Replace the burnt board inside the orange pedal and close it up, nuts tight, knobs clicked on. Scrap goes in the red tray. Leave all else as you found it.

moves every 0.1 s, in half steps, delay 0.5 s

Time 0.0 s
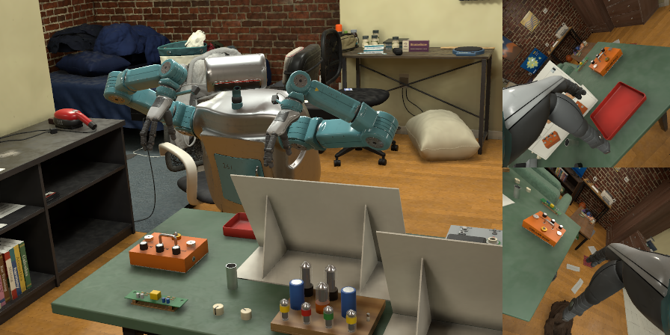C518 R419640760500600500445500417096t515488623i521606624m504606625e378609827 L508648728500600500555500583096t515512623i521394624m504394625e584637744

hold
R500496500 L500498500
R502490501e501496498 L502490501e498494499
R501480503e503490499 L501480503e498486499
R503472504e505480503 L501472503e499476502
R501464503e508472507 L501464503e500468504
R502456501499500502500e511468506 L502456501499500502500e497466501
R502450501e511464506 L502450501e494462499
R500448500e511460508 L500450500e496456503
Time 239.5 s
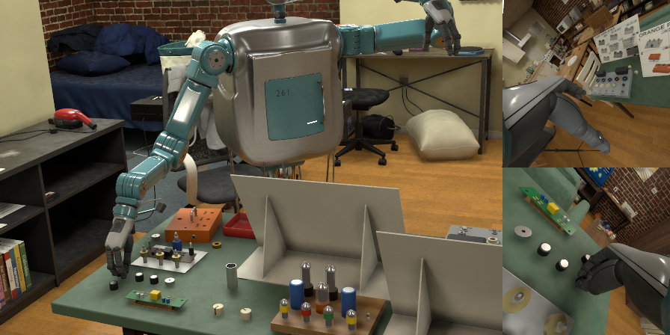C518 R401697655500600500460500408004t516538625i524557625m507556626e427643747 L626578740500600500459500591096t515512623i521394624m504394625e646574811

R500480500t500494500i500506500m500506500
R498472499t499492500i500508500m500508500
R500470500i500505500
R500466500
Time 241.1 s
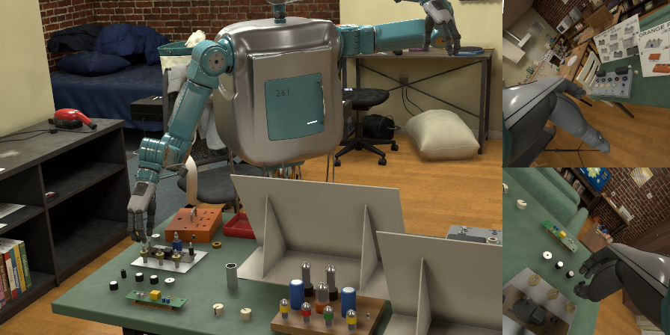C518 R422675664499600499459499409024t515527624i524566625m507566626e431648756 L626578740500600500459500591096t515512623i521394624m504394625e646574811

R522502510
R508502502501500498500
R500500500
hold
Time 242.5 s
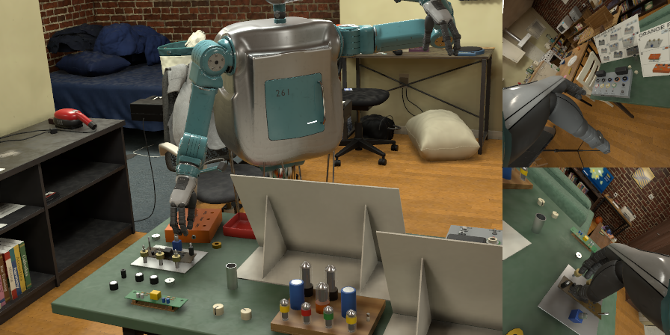C518 R443679672500600500459500409024t515527624i524566625m507566626e442652763 L626578740500600500459500591096t515512623i521394624m504394625e646574811

R500522500e487496502
R499514502e490498501
hold
R500500500
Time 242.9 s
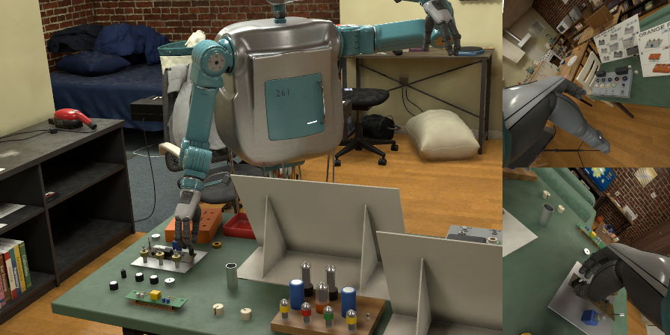C518 R445688672500600500459500409024t515527624i524566625m507566626e442652765 L626578740500600500459500591096t515512623i521394624m504394625e646574811

hold
Rt500501500i500498500m500496499
Rt500504500i500496500m500494499
Rm500495500
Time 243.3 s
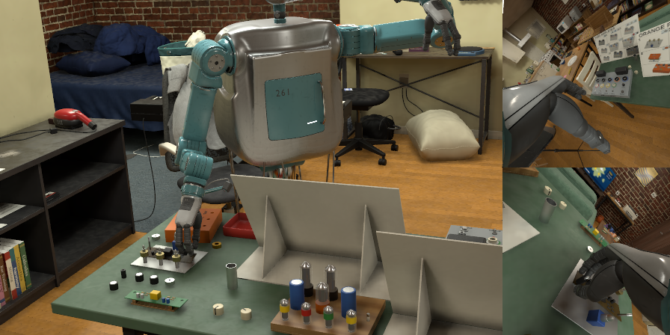C518 R445691672500600500459500409024t515527624i524566625m507566626e440652765 L626578740500600500459500591096t515512623i521394624m504394625e646574811

Ri500496500m500496500
Rt500503500i500496500m500496500
Ri500496500m500495500
Rt500503500i500495500m500495500
Rt499503500i500495500m500495500
Rt499503500i499495500m500501500
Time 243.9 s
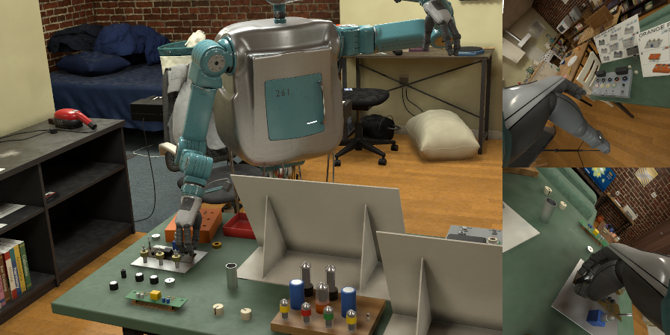C518 R445691672500600500459500409016t516531624i524562625m507561625e440652765 L626578740500600500459500591096t515512623i521394624m504394625e646574811

Rt500503501
Rt500501500i499499500m500498499
Rt501504498i499498498m499494498
Rt501505498m499495499
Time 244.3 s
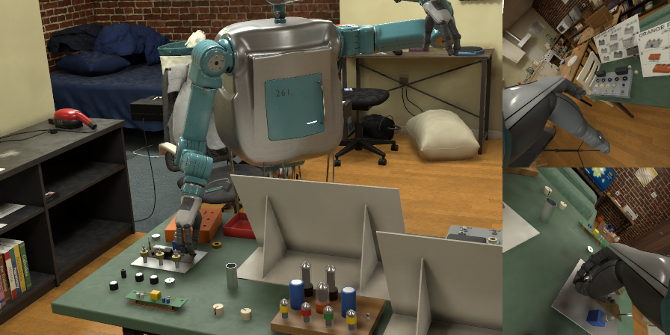C518 R445691672500600500459500409008t516534624i524557625m507556625e440652765 L626578740500600500459500591096t515512623i521394624m504394625e646574811

R500492500i499496499
R500480500
R500464500
R500454500
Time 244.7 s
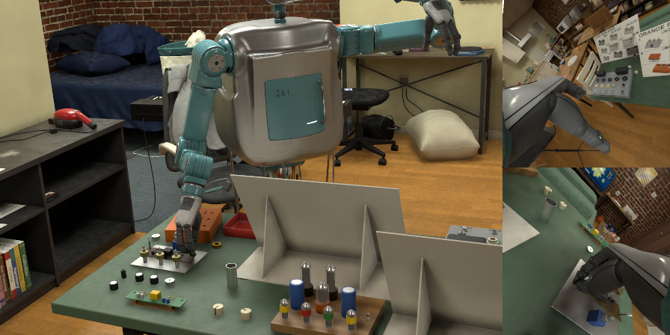C518 R445691672500600500459500409007t515535625i524556626m507557625e440652765 L626578740500600500459500591096t515512623i521394624m504394625e646574811

R500454500
R500462500
R500478500
hold
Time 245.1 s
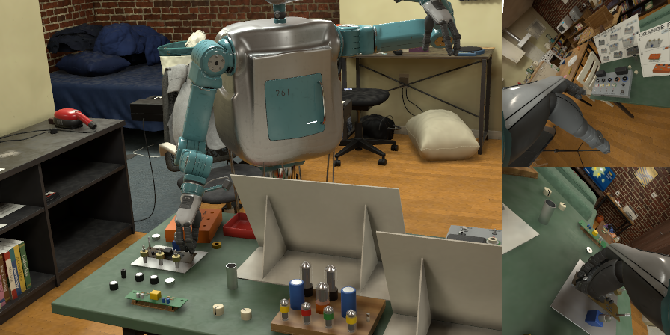C518 R445688672500600500459500409005t515535624i523555626m506554625e440652764 L626578740500600500459500591096t515512623i521394624m504394625e646574811

hold
hold
hold
R515486506t499505498i500498499
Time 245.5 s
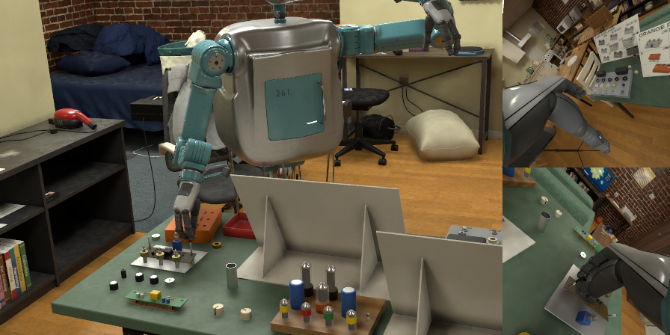C518 R445679672500600500459500409005t515535624i523555626m506554625e439651762 L626578740500600500459500591096t515512623i521394624m504394625e646574811

R536476513
R561482522
R578496529e532508508
R578518529e512504511
R565538524500498500500t500506499i499497499e504502514
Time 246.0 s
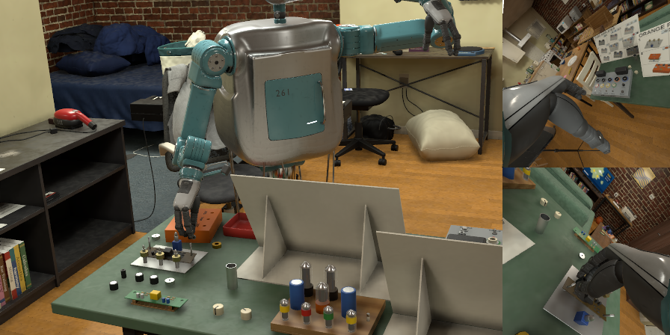C518 R446678672500600500459500409005t515535624i523555626m506554625e439652762 L626578740500600500459500591096t515512623i521394624m504394625e646574811

R537560516t500507498m500497498e496500516
R515570506t500508498i499496498m500496498e491498516
R504568502e492498511
R502558501e488496505
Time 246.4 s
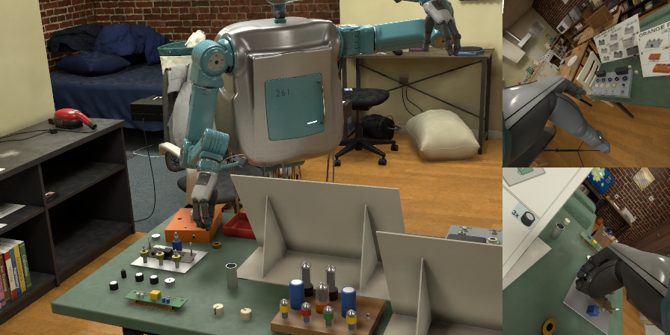C518 R461677677500600500459500409005t515535624i524555625m506554625e444653764 L626578740500600500459500591096t515512623i521394624m504394625e646574811

R500542500t500507498i500497499e490496501
R498526499t500505499m500497499
R500512500
hold
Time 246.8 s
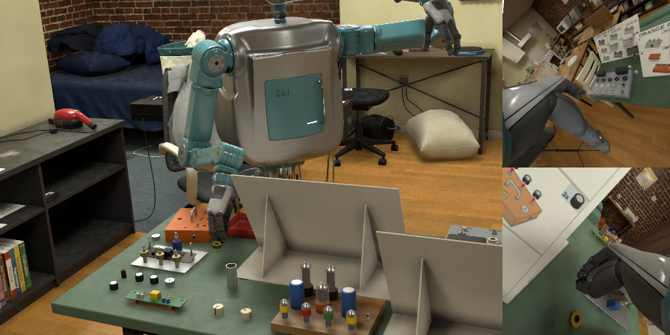C518 R466690679500600500460500408004t514536624i524554625m506554625e443653767 L626578740500600500459500591096t515512623i521394624m504394625e646574811

Ri499498500
hold
Rt500504499m500498499
Rt500501500i500499500m500499500
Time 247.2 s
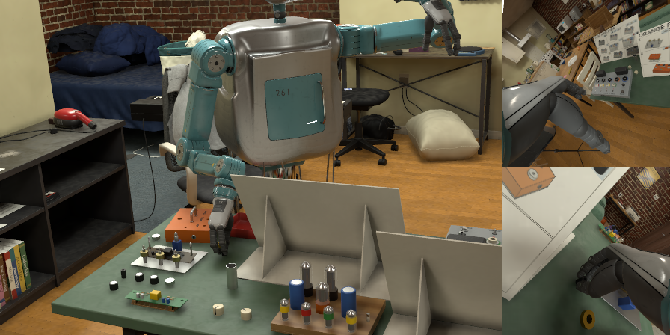C518 R466697679500600500460500408004t514535624i524554625m506554625e442652767 L626578740500600500459500591096t515512623i521394624m504394625e646574811

R498502499500498500500t500499500i500500499m500501500
Rt500499500i500501499
R500500500500502500500t500498500i500502500m500502500
R500496500t500498500i500503500m500503500
R500490500t500495500i500507500m500508500
R500480500t501490500i500512500m500513500
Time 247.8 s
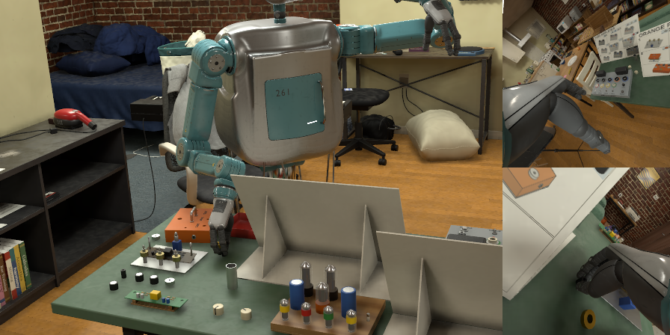C518 R466697679500600500461500408006t514534624i524555626m506555626e442652767 L626578740500600500459500591096t515512623i521394624m504394625e646574811

R500472500t501493500
R500468500
R500464500i500503500
R498446499502498501500
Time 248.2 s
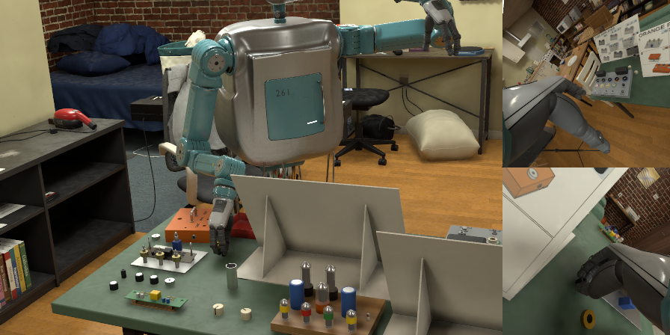C518 R466696679500600500460500408012t514531624i524558625m506559625e442652767 L626578740500600500459500591096t515512623i521394624m504394625e646574811

R492428498502492501500
R469436494500466500500
R444456490500434500500
R424478488503412499500
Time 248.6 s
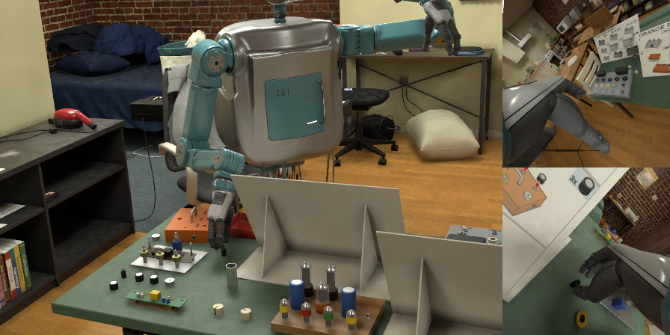C518 R466689679500600500460500408029t515525624i524568625m506569626e442652766 L626578740500600500459500591096t515512623i521394624m504394625e646574811

R417492489501404498500
R418498487499406497500
R423498487499410497500
R424498486501414498500e432410458
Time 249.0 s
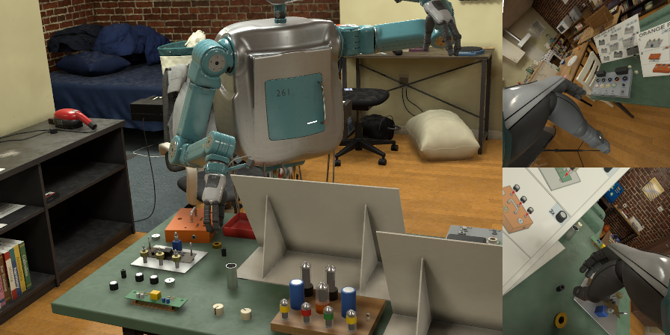C518 R460677678499600500484500401030t515524624i524569625m506569626e429648764 L626578740500600500459500591096t515512623i521394624m504394625e646574811

R423500483500416500500e466440450
R432500486498426499500
R451502489499442497500
R471504495499464497500
